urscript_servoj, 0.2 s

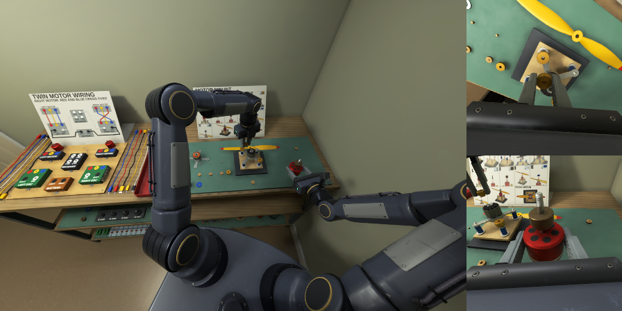R joints 19 42 11 130 -42 -53 -18, 504 -100 132, 78 57 -26, 59 -81 0, 57. L joints -5 43 10 78 -29 67 73, 552 147 154, 1 0 -100, 74 -67 0, 23. Torso joints 569. Base. Head 20 52. Camera 45 26 717, 58 21 -79, 35 -94 0
servoj([0.3386, 0.7389, 0.1861, 2.2639, -0.7307, -0.9250, -0.3090]) # right
rq_move(122) # right
servoj([-0.0791, 0.7427, 0.1726, 1.3649, -0.5054, 1.1622, 1.2796]) # left
rq_move(202) # left
set_torso([0.569])
set_base([0.000, 0.000, 0.0000])
set_head([0.3524, 0.9015])

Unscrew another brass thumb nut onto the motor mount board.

servoj([0.3388, 0.7394, 0.1860, 2.2640, -0.7306, -0.9269, -0.3096]) # right
rq_move(145) # right
servoj([0.0374, 0.6932, 0.2627, 1.4673, -0.5667, 1.1335, 0.8191]) # left
rq_move(255) # left
set_head([0.3504, 0.9012])
